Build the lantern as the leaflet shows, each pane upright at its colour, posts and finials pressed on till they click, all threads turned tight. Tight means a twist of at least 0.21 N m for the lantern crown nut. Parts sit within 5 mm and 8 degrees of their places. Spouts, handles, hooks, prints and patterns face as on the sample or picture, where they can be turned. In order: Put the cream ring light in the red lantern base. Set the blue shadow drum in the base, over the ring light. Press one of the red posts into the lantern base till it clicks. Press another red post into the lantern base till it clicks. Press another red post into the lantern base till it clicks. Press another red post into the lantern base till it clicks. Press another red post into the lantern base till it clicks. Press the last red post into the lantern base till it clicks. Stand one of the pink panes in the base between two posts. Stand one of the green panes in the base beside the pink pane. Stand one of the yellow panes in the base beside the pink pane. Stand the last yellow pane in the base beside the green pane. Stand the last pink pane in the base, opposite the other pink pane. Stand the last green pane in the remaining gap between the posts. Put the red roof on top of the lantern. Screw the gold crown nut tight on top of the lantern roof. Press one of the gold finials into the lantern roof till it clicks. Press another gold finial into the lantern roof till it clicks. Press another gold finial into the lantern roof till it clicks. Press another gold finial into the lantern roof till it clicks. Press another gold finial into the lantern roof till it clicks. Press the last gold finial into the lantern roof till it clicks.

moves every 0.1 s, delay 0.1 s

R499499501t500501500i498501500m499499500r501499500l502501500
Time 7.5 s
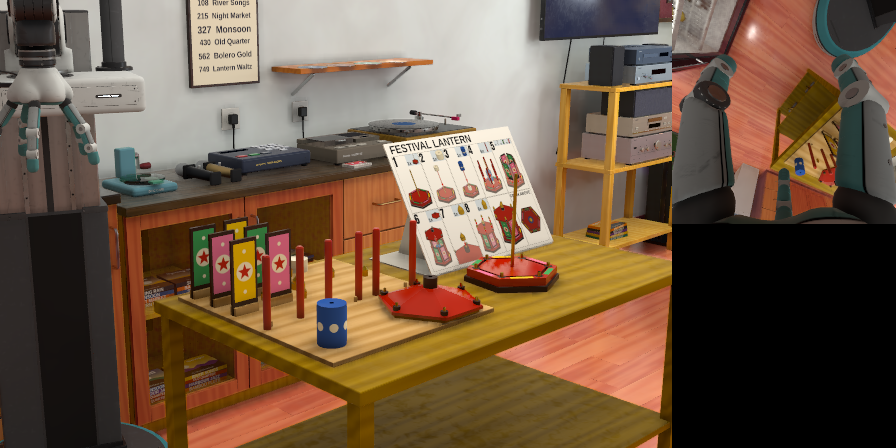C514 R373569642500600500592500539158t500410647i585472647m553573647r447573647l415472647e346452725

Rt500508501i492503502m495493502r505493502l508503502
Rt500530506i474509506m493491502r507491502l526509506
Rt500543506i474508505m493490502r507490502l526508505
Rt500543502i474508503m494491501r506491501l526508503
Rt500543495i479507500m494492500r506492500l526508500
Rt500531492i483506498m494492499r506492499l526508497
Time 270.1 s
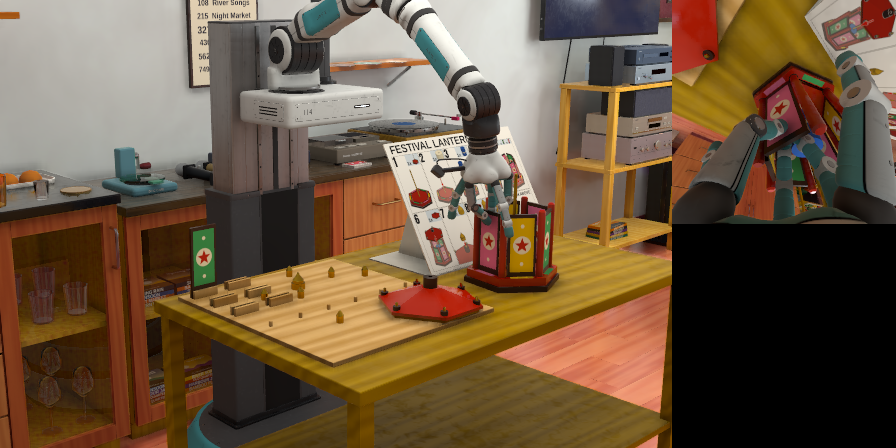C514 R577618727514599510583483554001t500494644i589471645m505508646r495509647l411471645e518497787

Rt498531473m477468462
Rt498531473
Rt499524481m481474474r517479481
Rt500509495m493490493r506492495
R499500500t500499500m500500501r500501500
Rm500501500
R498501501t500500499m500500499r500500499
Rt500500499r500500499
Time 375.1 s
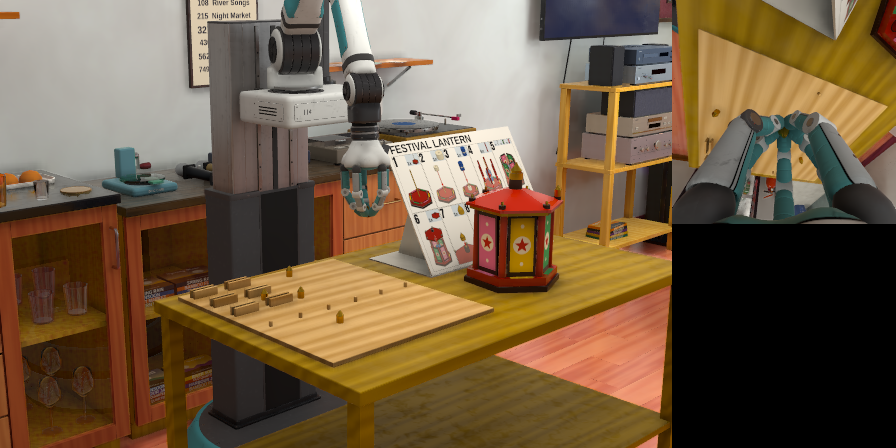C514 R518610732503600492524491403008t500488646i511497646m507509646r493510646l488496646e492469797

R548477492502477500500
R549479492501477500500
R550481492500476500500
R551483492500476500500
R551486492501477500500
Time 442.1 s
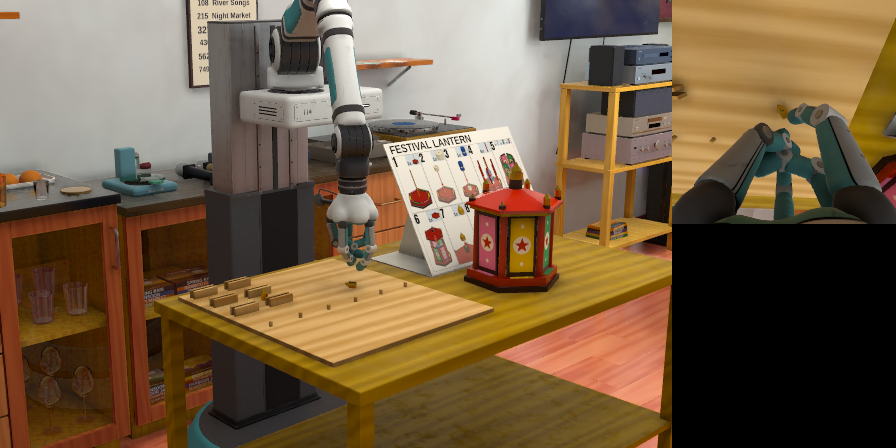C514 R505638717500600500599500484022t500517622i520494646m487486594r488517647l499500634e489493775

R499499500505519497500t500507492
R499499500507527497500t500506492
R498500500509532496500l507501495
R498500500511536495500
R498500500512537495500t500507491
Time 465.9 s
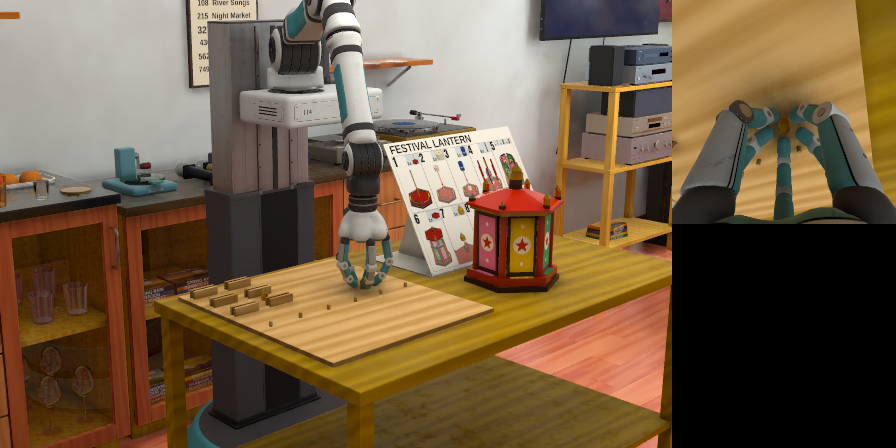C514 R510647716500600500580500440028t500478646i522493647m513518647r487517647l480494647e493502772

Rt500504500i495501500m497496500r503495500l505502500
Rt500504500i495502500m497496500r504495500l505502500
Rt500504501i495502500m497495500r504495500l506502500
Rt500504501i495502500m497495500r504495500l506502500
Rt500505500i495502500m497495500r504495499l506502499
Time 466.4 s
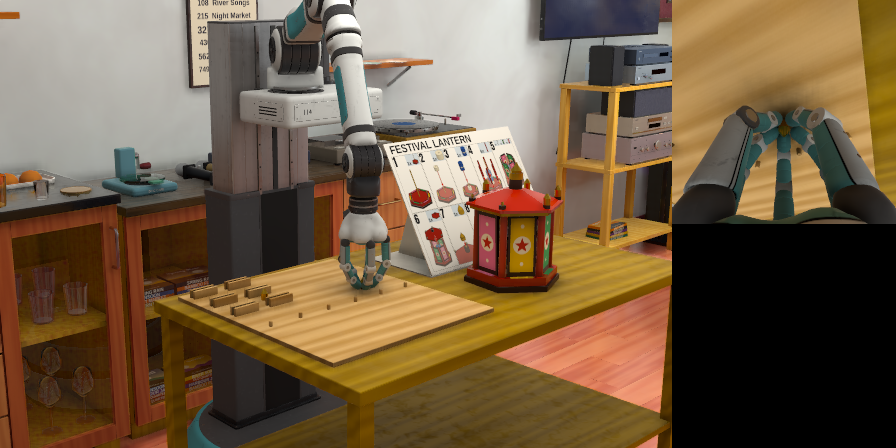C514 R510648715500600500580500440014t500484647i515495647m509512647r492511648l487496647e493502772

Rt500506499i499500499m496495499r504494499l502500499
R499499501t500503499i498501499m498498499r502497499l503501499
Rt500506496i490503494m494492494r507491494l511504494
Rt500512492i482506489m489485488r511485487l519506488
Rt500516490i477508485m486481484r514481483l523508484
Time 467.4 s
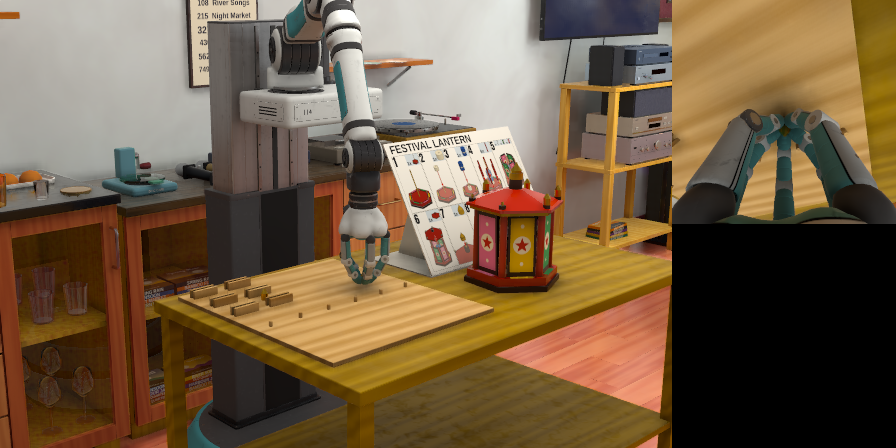C514 R510643715500600500580500440008t500487646i513496646m507510647r494509647l490496647e493498774

R513466501
R522461501
R530460501
R535463501
R538466501
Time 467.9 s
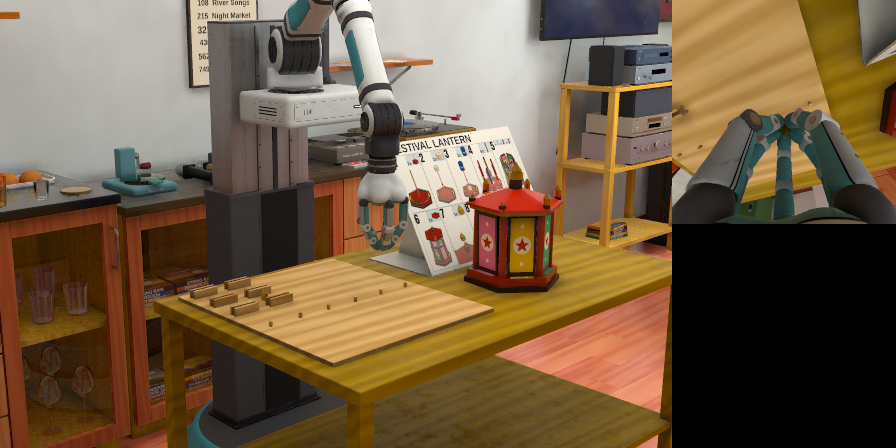C514 R524623716500600500580500440008t500487646i513496646m507510647r494509647l490496647e497487782

R540468501
R542470501
R543473501
R545475501
R545476501
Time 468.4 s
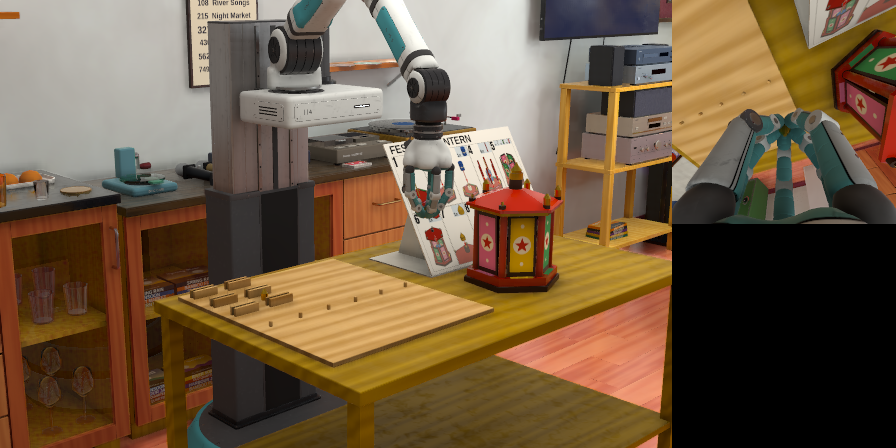C514 R548607716500600500580500440008t500487646i513496646m507510647r494509647l490496647e506485788

R546478501
R546480501
R543484501
R539488501
R531494501
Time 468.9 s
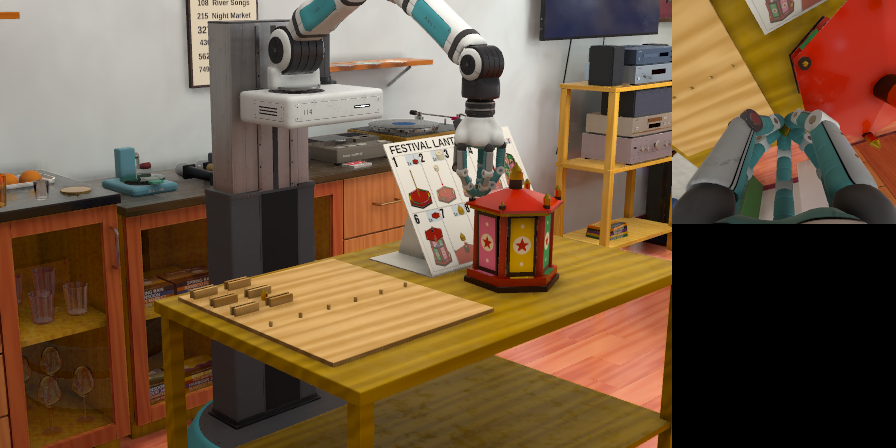C514 R572598716500600500580500440008t500487646i513496646m507510647r494509647l490496647e516492790

R524498500
R516501500
R509504500m488481485r512481485
R504504500
R501503500
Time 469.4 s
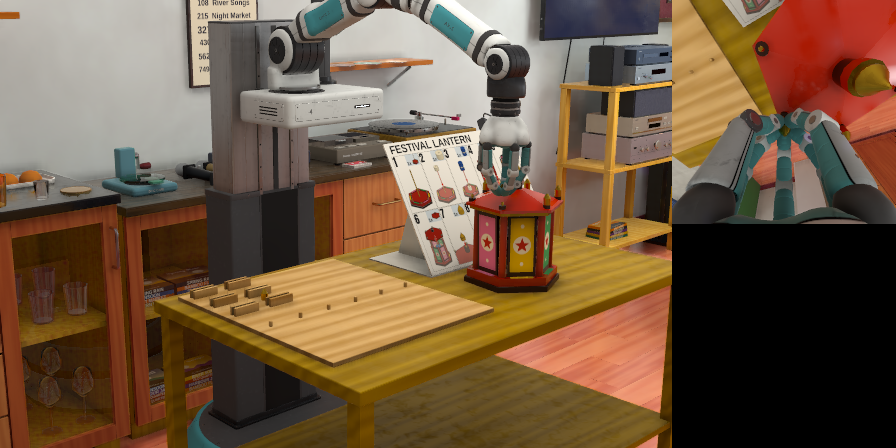C514 R581599716500600500580500440008t500487646i513496646m507510647r494508647l490496647e521498789

hold
hold
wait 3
R497499500
hold
hold
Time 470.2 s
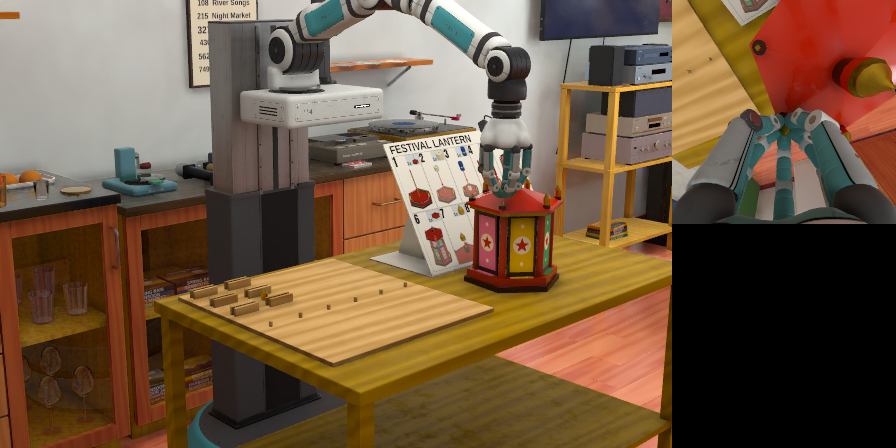C514 R581600716500600500580500440008t500487646i513496646m507510647r494508647l490496647e521498789

hold
R499502500
R499505499
R499506499
R499504500
R499502500
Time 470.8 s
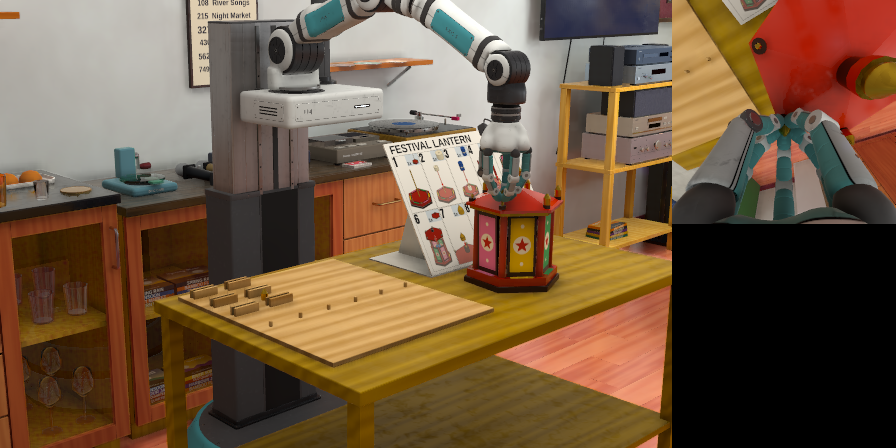C514 R581602716500600500580500440008t500487646i513496646m507510647r494508647l490496647e521500788

R498502500
R498503500
R499503501
R499501501
hold
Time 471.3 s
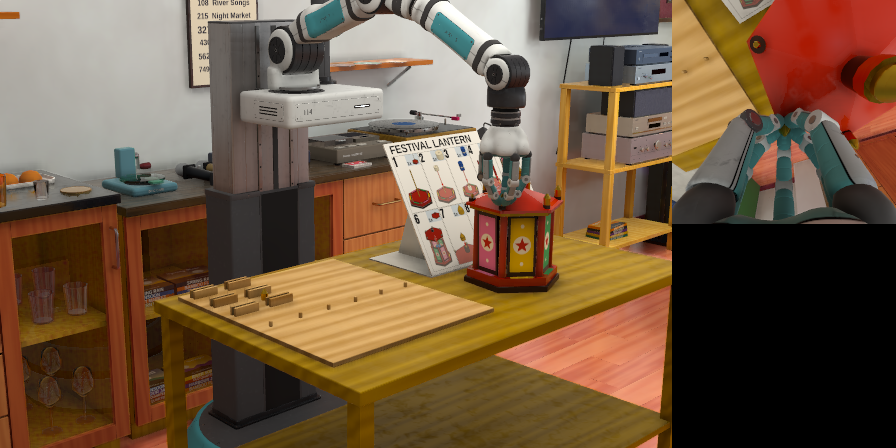C514 R581604716500600500580500440008t500487646i513496646m507510646r494508647l490496647e521500788

hold
R498506501t501519488i473508480m485477480r516477479l526511479
R498511501t501520487i471508479m484475479r516476478l528511478
R498515501t501520487m484475478
R498517501i472510479m483477479r517476478l529508478
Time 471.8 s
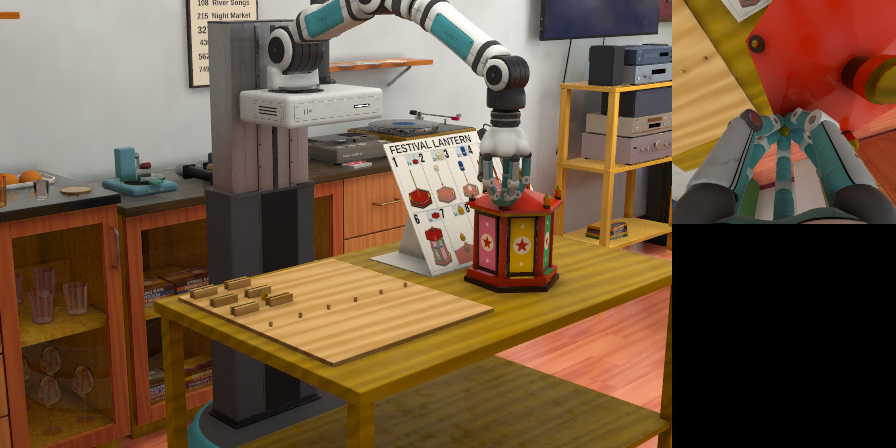C514 R581604715501600499580499440006t500487646i513495646m507509646r494507646l490498646e522501788

R499517501
R498514501
R498507502
R498500501
R498496501
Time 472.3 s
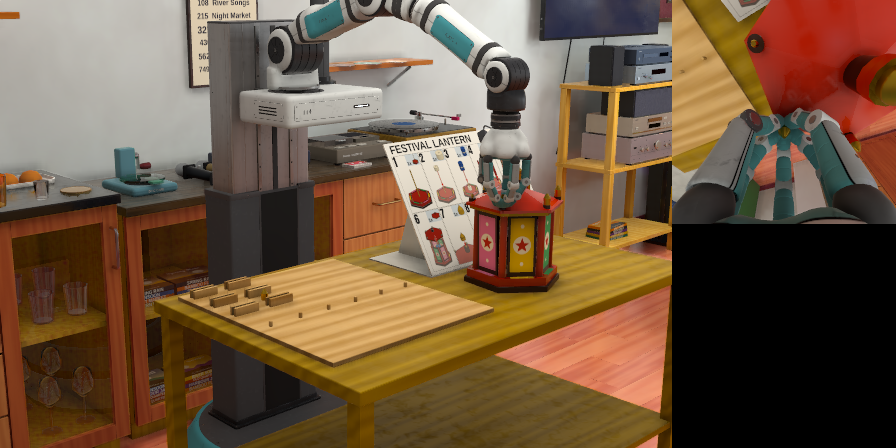C514 R581605715500600500580500440005t500487646i513496646m505509645r495507645l491500646e522502788

R498494502
R498493502
hold
hold
hold
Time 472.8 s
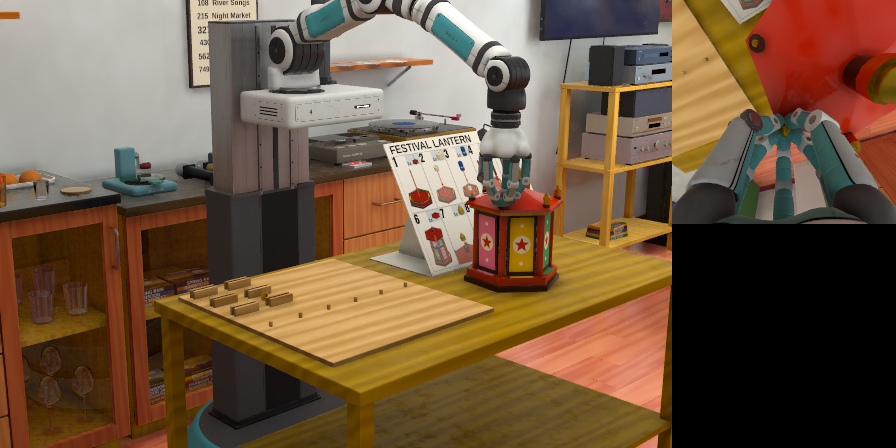C514 R581604716500600500580500440005t500487646i513496646m505509645r495507646l491500646e521500788

hold
Rt500505495i489504492m495492493r506493493l509502493
Rt500493499i505498500m503504500r497504500l495498500
Rt500493499
Rt500492499i505499500m503504500r497504500l495499500
Rt500495500i506499500m503504500r497504500l494498501
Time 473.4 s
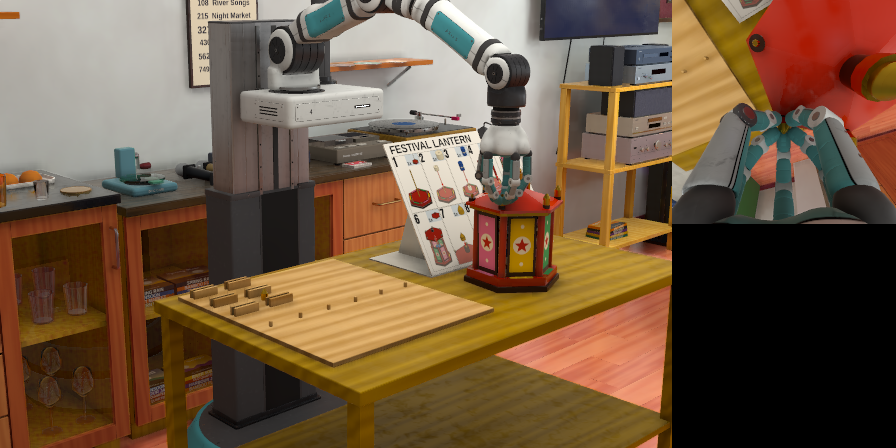C514 R581603716500600500580500440016t500480645i518494646m507513645r492510645l486498646e521500788

Rt500499501i503500500m504504500r497505500l492497502
R499501500t500502502i501500501m504503501r497505501l491495504
Ri499500501l490495503
Rl491495503
Rl491496502
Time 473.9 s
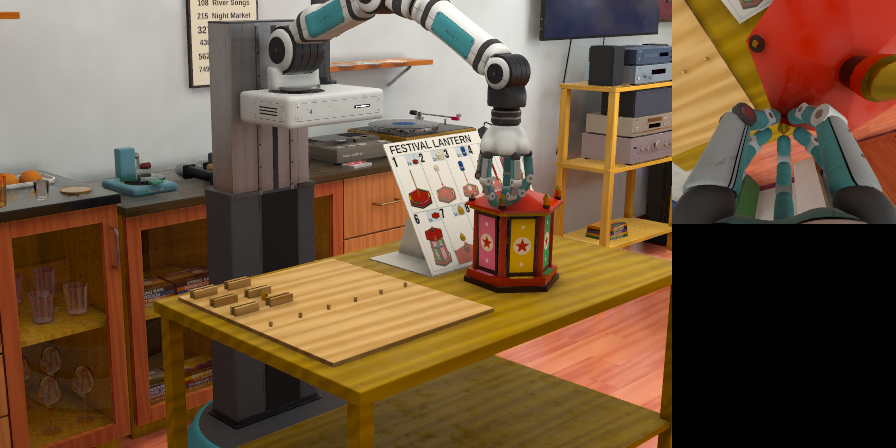C514 R581603716500600500580500440024t500479647i520494647m512517646r488516646l473492650e521500788

Rm500500501l491496502
Rl492497501
Rl492497501
Rl492497500
R498496501l492497500
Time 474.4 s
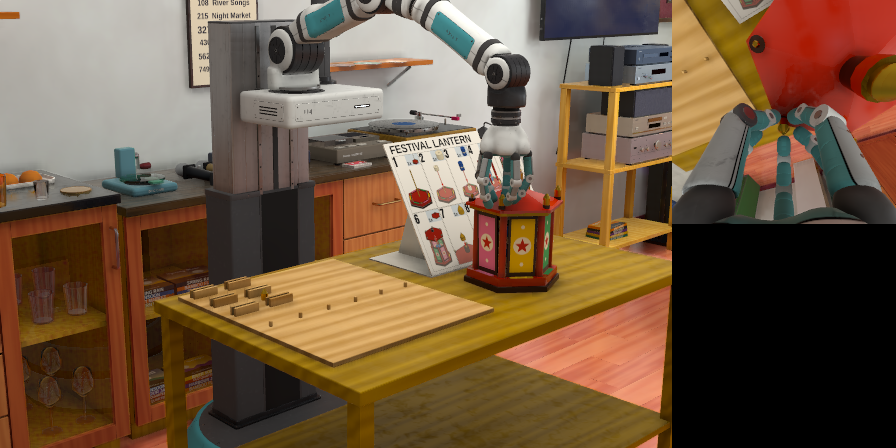C514 R581603716500600500580500440025t500480647i520494647m512517647r488516646l461487652e521500788

R498488501l492498500
R497481500500501500500l491497500
R493477499500502500500l491497500
R484480498500505500500l492497500
R473485497500511500500l492497499
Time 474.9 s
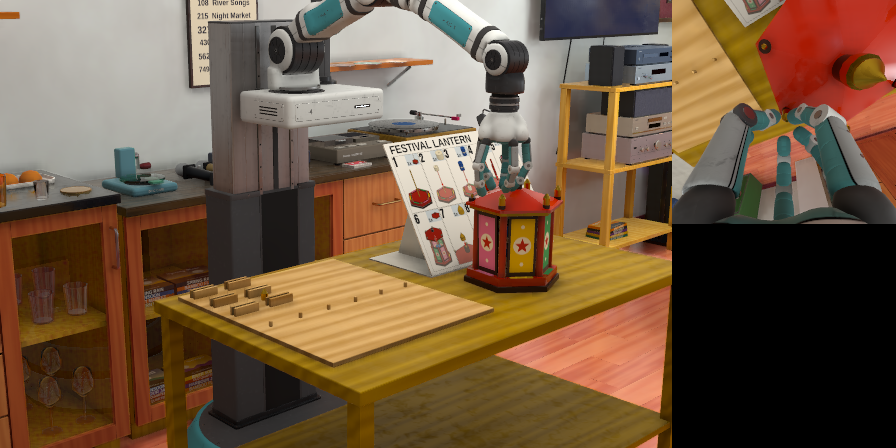C514 R578594715500600500578500437025t500479647i520494647m512517647r488516646l449483652e518494790

R464492495500516500500l492498499
R457498494500518500500l492498499
R453502493500519500500l492498499
R451504493500519500500l492497498
R450507493500519500500l493497498
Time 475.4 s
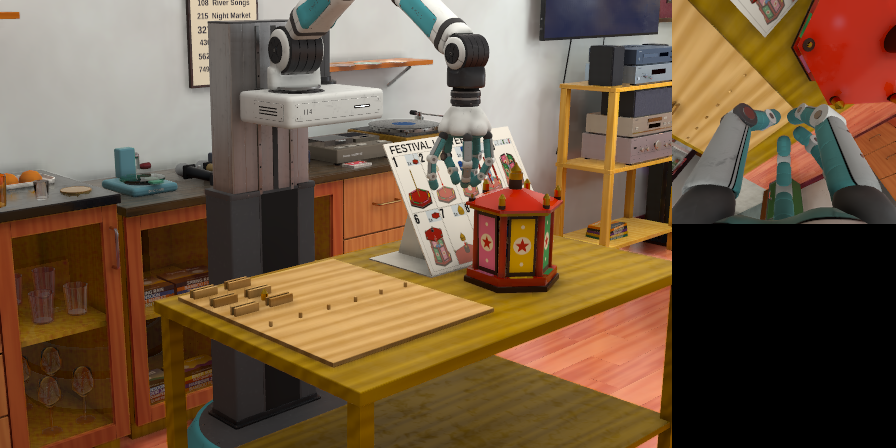C514 R555594712500600500553500415025t500479647i520494647m512517647r488516646l438480650e507484789

R449509493500519500500l493497498
R449510493500519500500l492498498
R448511492500519500500l492498498
R448513493500519501500
R448514493500519501500
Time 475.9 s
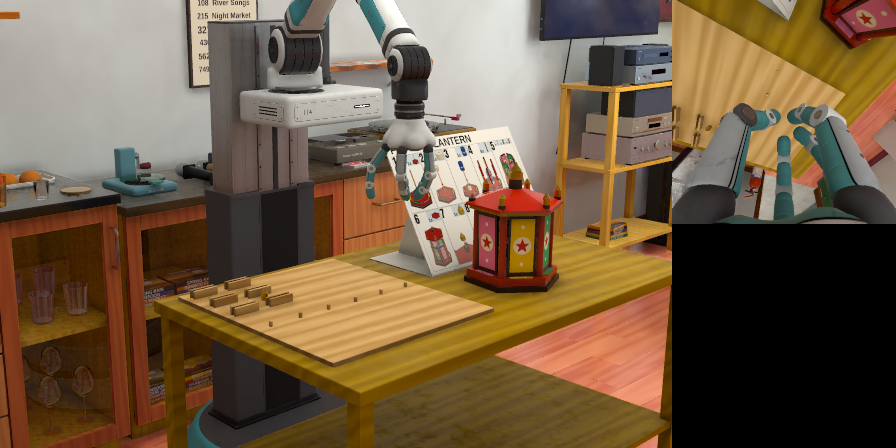C514 R527600707500600500518500402025t500479647i520494647m512517647r488516646l427477648e495481786

R448515493500518500500
R448517493500518500500
R448518493500518500500
R449519493500517500500
R450520493500517501500
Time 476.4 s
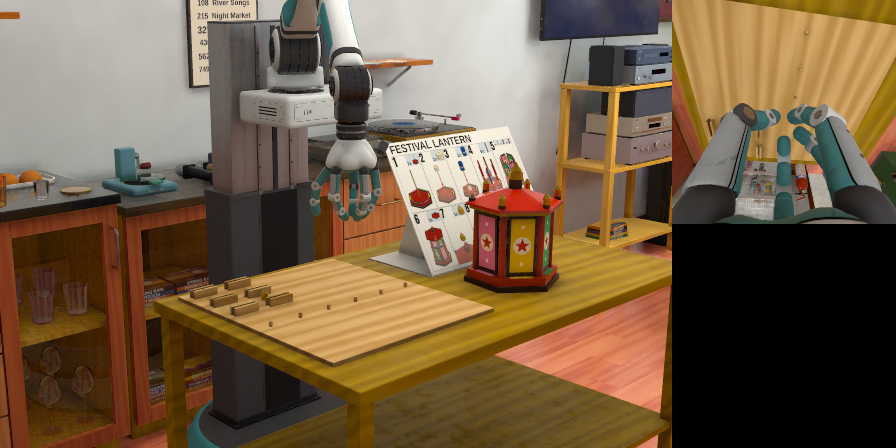C514 R498610703501600500483500401025t500479647i520494647m512517647r488516646l426476647e483483781

R450521493499517501500
R451523494500516500500
R453525494500516500500
R455527494499514500500
R460527495499511501500
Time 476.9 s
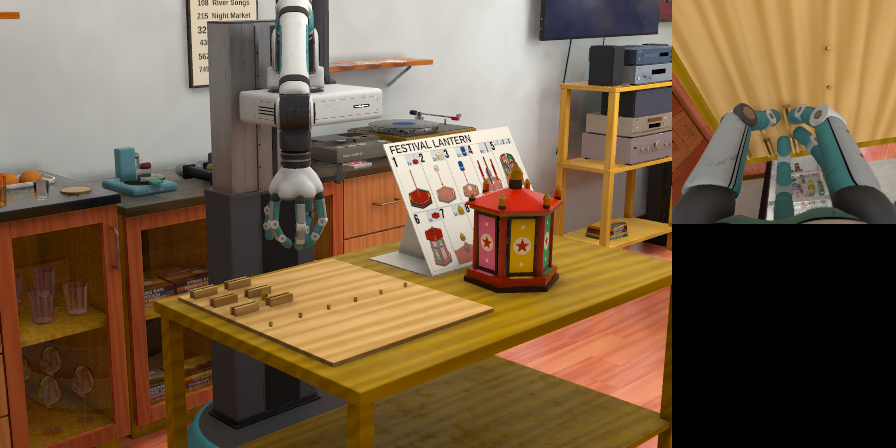C514 R472624699501600500454500411025t500479647i520494647m512517647r488516646l426476647e471492774

R467526496500507501500
R477524498500503500500
R485520500
R492515500
R497511501
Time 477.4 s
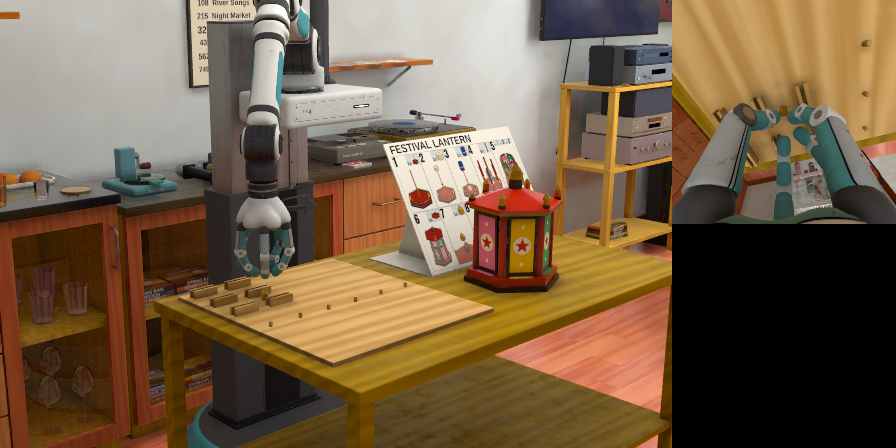C514 R460637697500600500449501414025t500479647i520494647m512517647r488516646l426476647e464502769

R499506501
R499503501
hold
hold
hold
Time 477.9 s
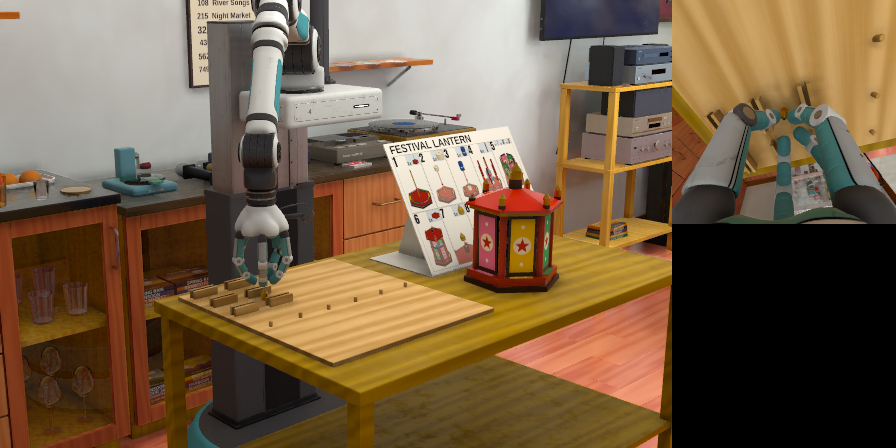C514 R460639697500600500449500414025t500479647i520494647m512517647r488516646l426476647e464504768

hold
hold
R502498502
hold
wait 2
R500504501
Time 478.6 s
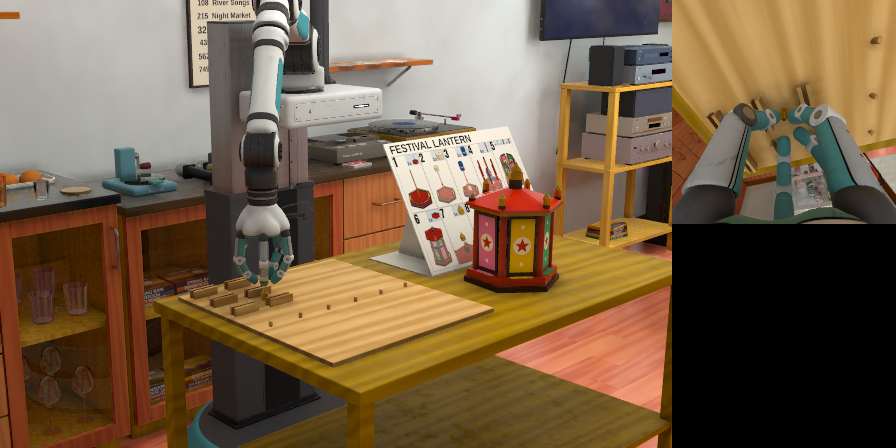C514 R460639697500600500449500414025t500479647i520494647m512517647r488516646l426476647e464504768

R500510501
R500514501
R500514501
R500512501
R500507501
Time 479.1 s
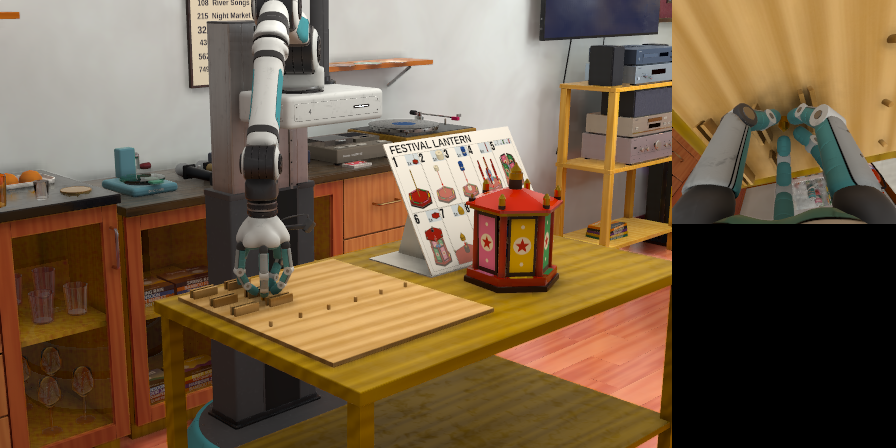C514 R460646697500600500449500414025t500479647i520494647m512517647r488516646l426476647e464509766

R500503502
Rm501500500
R501501501i503501501m503500500
Ri504501501
Rt500502500i500501501m500499501r501499501
Rt500506500i497502501m499497501r502497501l503501500
R501501501m498497501r503496501
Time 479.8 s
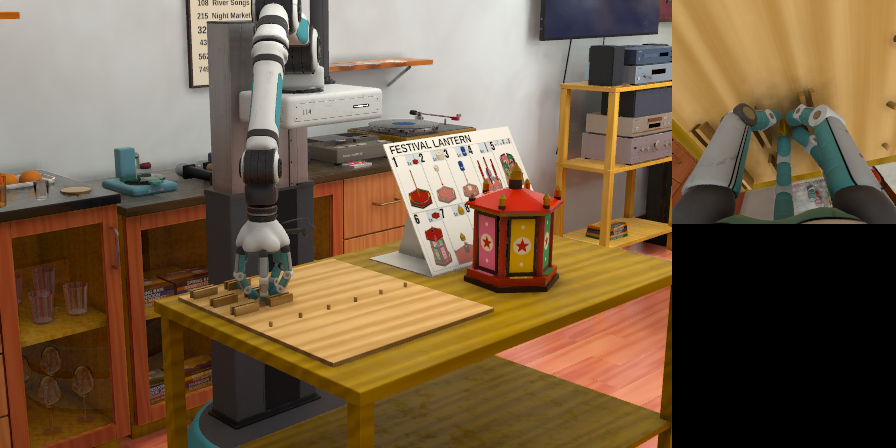C514 R460647697501600500449500414022t500481647i517494646m510515646r488516647l426476647e464510766

Rt500506499i496502500m498496500r504495499l503501499
Rt500506499i496502500m498495500r504495499l503501499
Rt500505500i496502500m498495500r504495499l504501500
Rt500499500i495502500m500499500r501499500l505501500
R500498502t500499499i500500499l505502500
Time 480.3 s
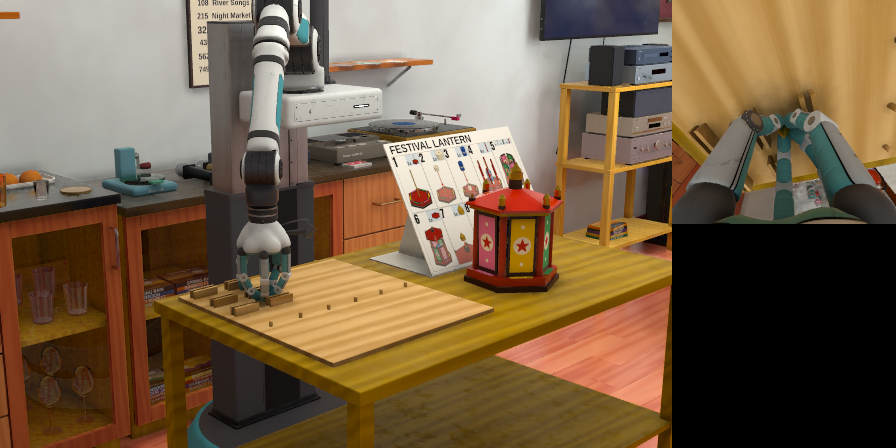C514 R460648697500600500449500414011t500487648i512496647m508511648r492512648l432478647e464510766

Ri500500499l505502500
Rl505502500
Rl505501500
R500498501l505501500
R500496501l505501500
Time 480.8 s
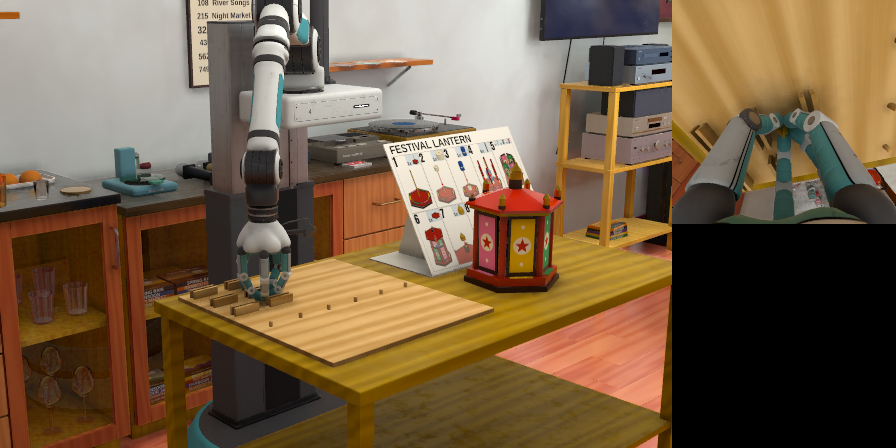C514 R460648697500600500449500414013t500486647i513495647m508511647r491512648l439480647e464510766

R500493501l505502500
R500489501l505502500
R503481502l505502500
R508473504l505502500
R518466508l505502500
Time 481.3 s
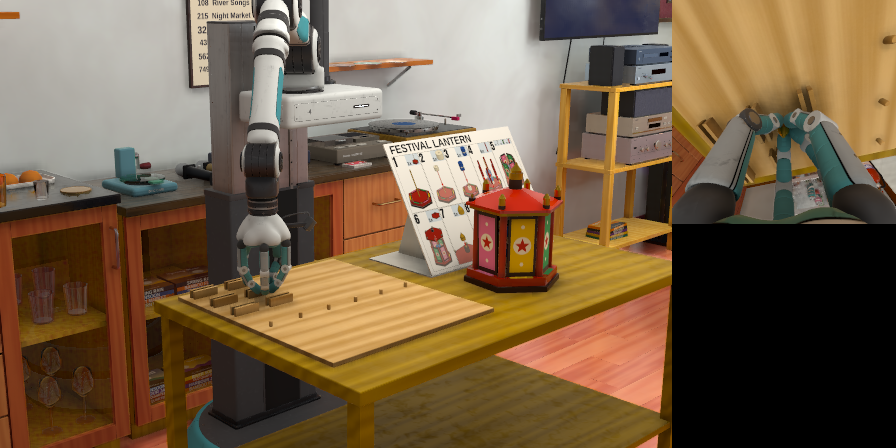C514 R461641697500600500449500414013t500486647i513495647m508511647r491512648l446482647e465503768

R529463511l505501500
R536464514l505501500
R540468516l505501500
R543471516l505502500
R544472517l505502500
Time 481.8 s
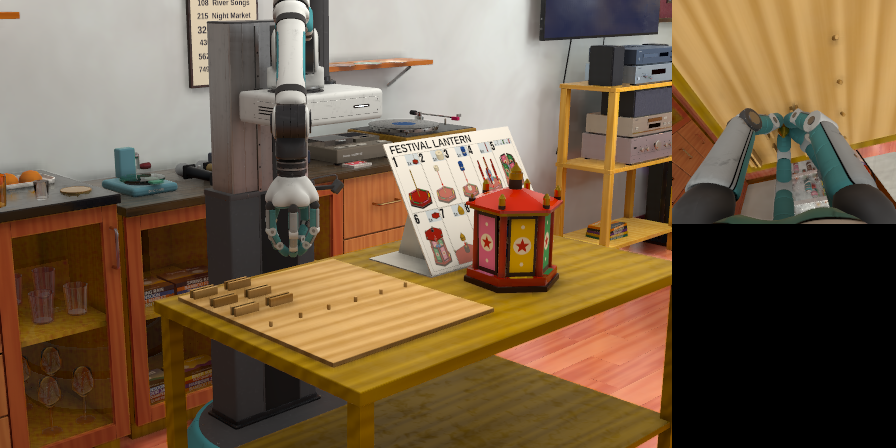C514 R479623704500600500449500414013t500486647i513495647m508511647r491512648l453484647e476487777

R545474517l505502500
R545476517l505502500
R546478517l505502500
R546479518l505502500
R547480518l505501500
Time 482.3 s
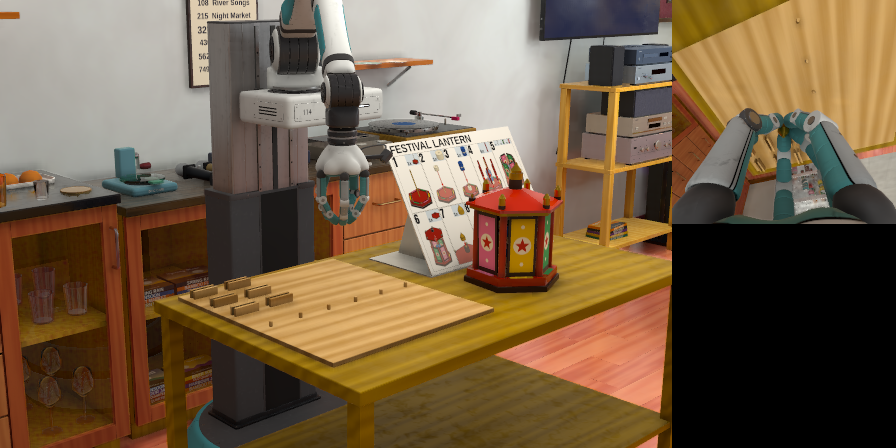C514 R505610713500600500449500414013t500486647i513495647m508511647r491512648l460487647e487477787

R547481517l505501500
R547483517l505501500
R547484518l505502500
R548485518l505502500
R548486518l505502500
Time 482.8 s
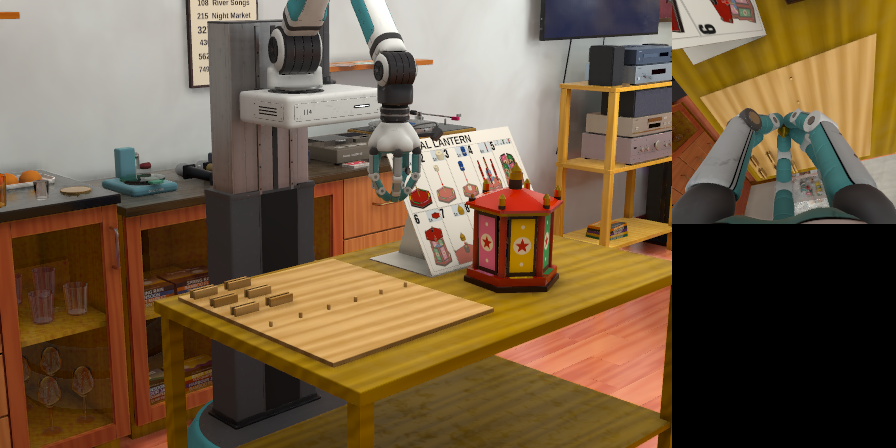C514 R531600722500600500449500414013t500486647i513495647m508511647r491512648l467489647e498473795

R548488518l505502500
R548489518l505502500
R545493517l505502500
R541497515l505502500
R533501512l505501500
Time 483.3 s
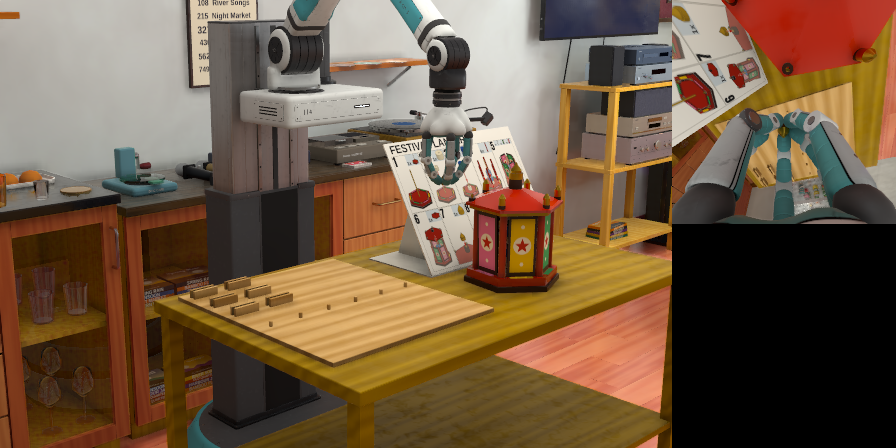C514 R558595732499600500449500414013t500486647i513495647m508511647r491512648l474492647e509475800

R524504510l505501500
R515507506l505501500
R508508503l505502500
R503506502l505502500
R500503501l505502500
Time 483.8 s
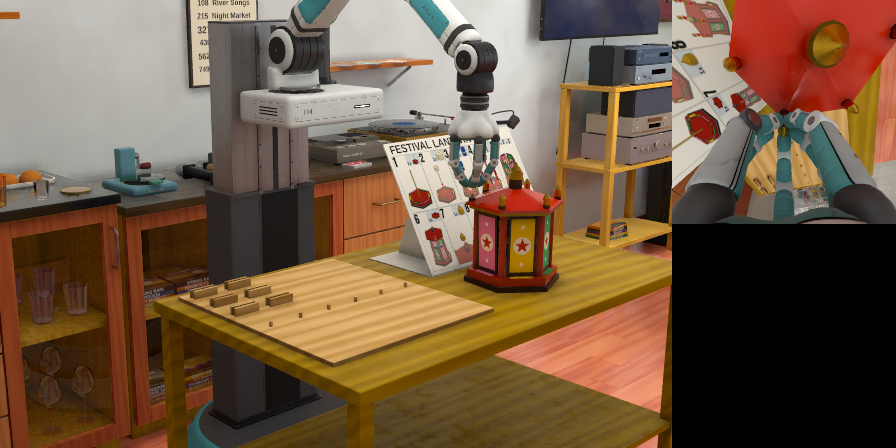C514 R569599736500600500449500414013t500486647i513495647m508511647r491512648l481494647e514478800

R499501500l506502500
Rl506502500
Rl506502500
Rt500502499i496502498m497496498r503495497l504501498
Rt500506497i491504495m494492495r507491494l509503494
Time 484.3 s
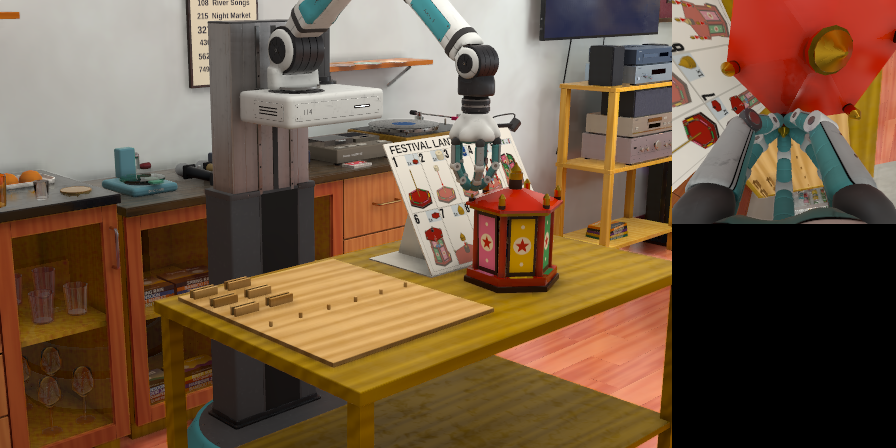C514 R569600736500600500449500414013t500486647i513495647m508511647r492512648l487496648e514479799

Rt500510495i485505491m491487491r510486491l514505490
R497499500t500510494i484505490m490487490r510486490l515505489
Rl514505490
R498500500l514505491
hold
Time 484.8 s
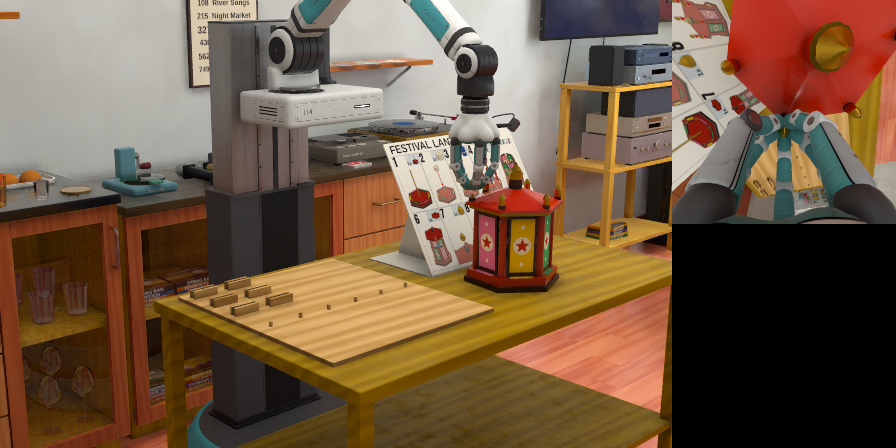C514 R568600736500600500449500414009t500487646i512496646m507510646r493510647l488496646e514479799

R498499500m491488491r509487491
hold
Rt500512493i481507487m488484488r512484487l518506488
R499499500t500513492i480507486m488483486r512483486l519506487
hold
Ri480507486
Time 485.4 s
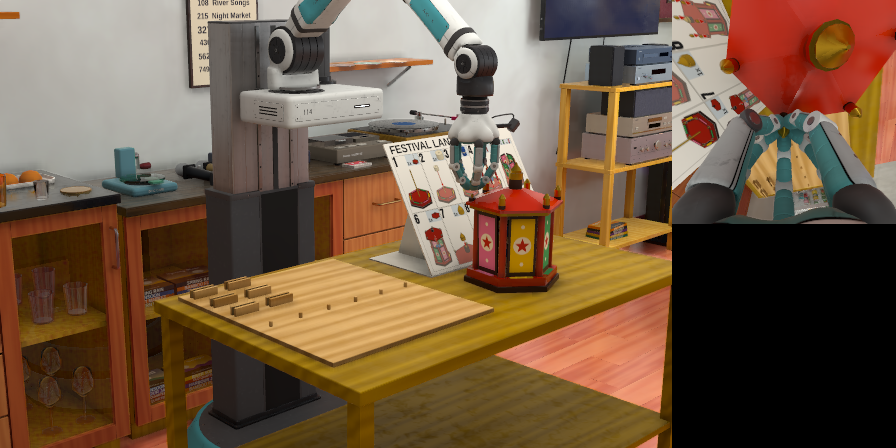C514 R568600735500600500449500414008t500487645i511496646m507509646r493510646l488496646e514479799

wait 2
R499502500
R499505499
R499505499
R498504500m488484487l518507488
R498503501
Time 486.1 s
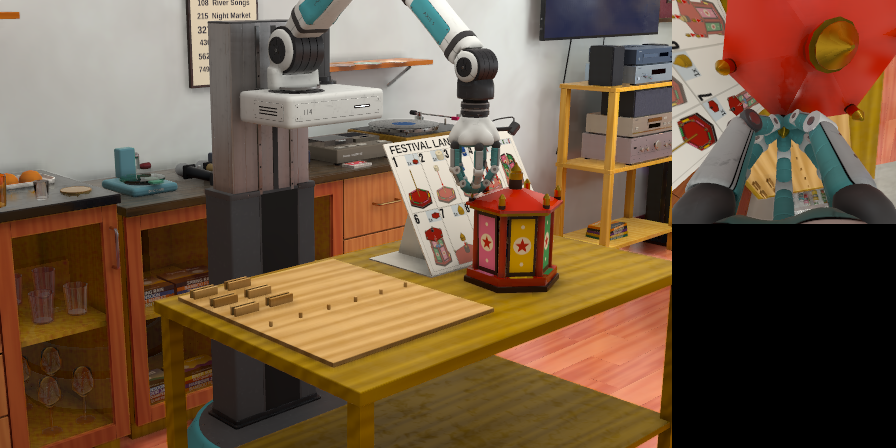C514 R568602735500600500449500414008t500487645i511496646m507509646r493510646l488496646e514480798

R499503501
R499503500
R499503500
hold
hold
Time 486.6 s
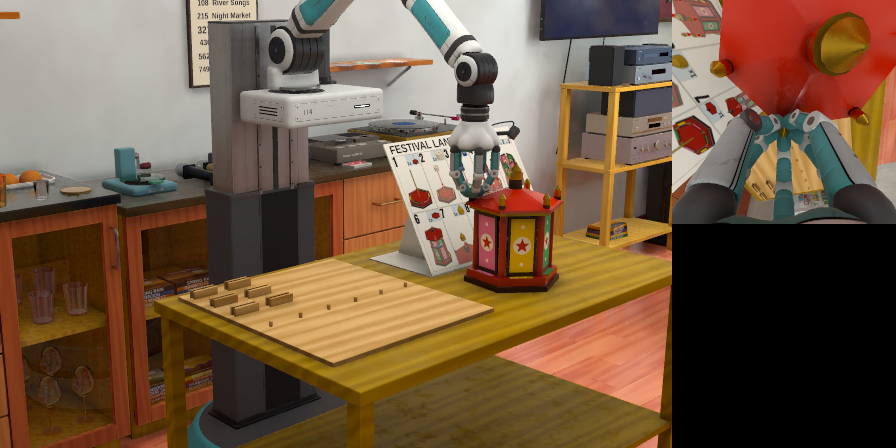C514 R568604735500600500449500414008t500488645i511496646m507509646r493510646l488496646e515481798

hold
R498506500t500516490i476508483m486481484r514480484l521507486
R498511500t500519487i473509479m484478480r516477480l524508482
R498514500i473509479r517477480l525509482
R498517500t500518488r517477478l527510479
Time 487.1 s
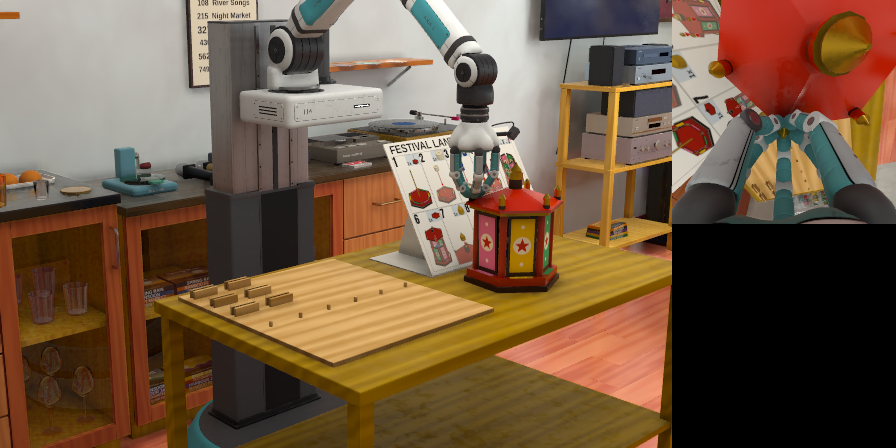C514 R568605735500600500449500414007t500488645i511496645m507509645r493509646l489495646e515482797

R498516500m483478480
R498513501
R498507500
R498500500
R498496500
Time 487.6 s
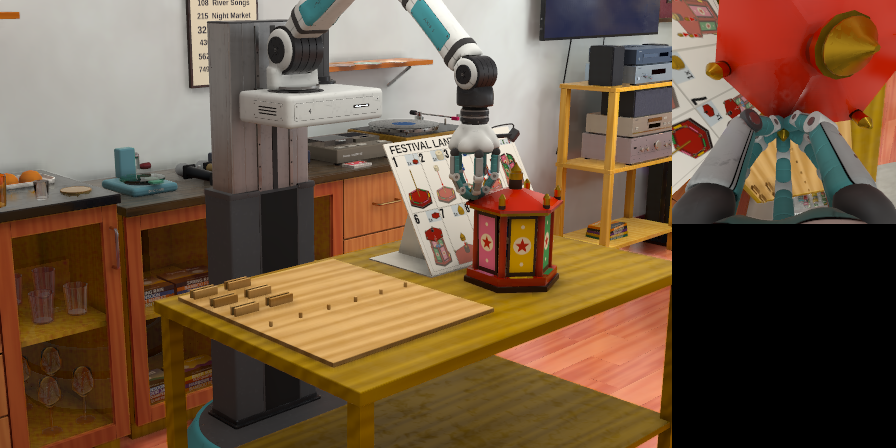C514 R569605735500600500449500414007t500488645i510497645m507508645r492509645l490494645e515482798

R498494500
R498493500
hold
hold
hold
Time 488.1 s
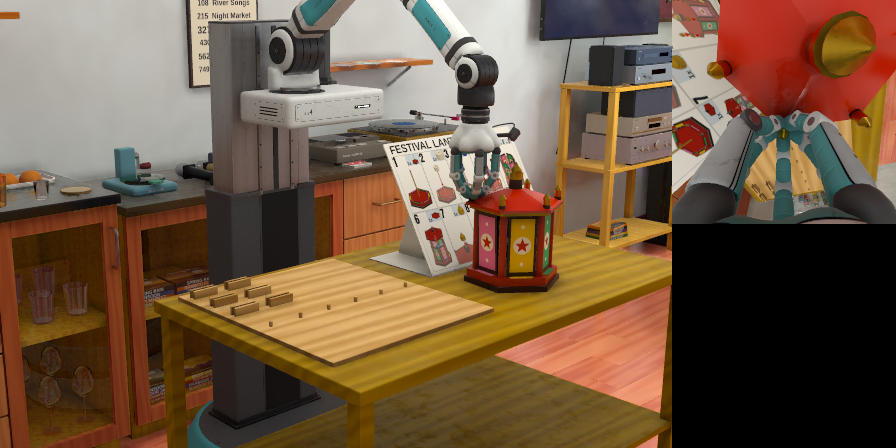C514 R569605735500600500449500414007t500488645i510497645m507509645r492509646l489494646e515481798

hold
hold
hold
hold
hold
hold
